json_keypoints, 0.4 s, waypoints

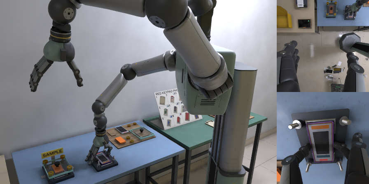R 528 -212 811, 0 -2 -100, 84 54 -1, 55, tips 0 -39 145, 23 85 142, 0 33 146, -23 85 142. L 591 259 1387, 20 -17 -97, -87 -49 -9, 126, tips 0 76 145, 23 -74 147, 0 -74 147, -23 -74 147. Base. Camera 337 1012 1588, -2 -96 -29, -100 1 1
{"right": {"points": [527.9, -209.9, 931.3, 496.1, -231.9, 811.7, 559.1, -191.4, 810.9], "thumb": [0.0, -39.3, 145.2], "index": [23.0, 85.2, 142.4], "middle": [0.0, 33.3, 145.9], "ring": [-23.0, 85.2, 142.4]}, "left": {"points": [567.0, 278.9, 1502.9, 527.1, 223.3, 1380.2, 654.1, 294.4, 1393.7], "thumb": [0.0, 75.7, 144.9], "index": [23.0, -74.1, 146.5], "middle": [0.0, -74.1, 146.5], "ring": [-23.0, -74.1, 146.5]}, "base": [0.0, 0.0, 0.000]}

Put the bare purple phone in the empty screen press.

{"right": {"points": [528.4, -210.2, 928.6, 494.4, -233.7, 809.4, 560.3, -191.5, 808.0], "thumb": [0.0, -41.0, 144.2], "index": [23.0, 87.8, 141.4], "middle": [0.0, 35.3, 145.8], "ring": [-23.0, 87.8, 141.4]}, "left": {"points": [568.0, 278.5, 1502.7, 527.9, 223.1, 1380.0, 654.9, 294.1, 1393.5]}}
